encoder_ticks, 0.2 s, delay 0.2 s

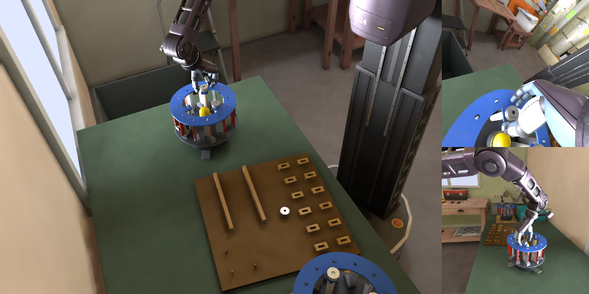R joints 105 40 -145 72 129 -81 -167, 460 -327 1034, 14 0 -99, -99 1 -14, 38, tips 12 14 105, 20 64 105, 5 65 105, -8 34 55, -18 33 50. Torso joints 816. Base. Camera 1038 526 1853, -40 -56 -73, -75 65 -9
3246,2502,394,2864,3511,1122,145,38,12,14,105,20,64,105,5,65,105,-8,34,55,-18,33,50,816,0,0,2048

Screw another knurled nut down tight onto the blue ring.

3246,2502,395,2863,3512,1122,147,29,12,19,105,20,60,105,5,60,105,-8,34,55,-18,33,50,816,0,0,2048
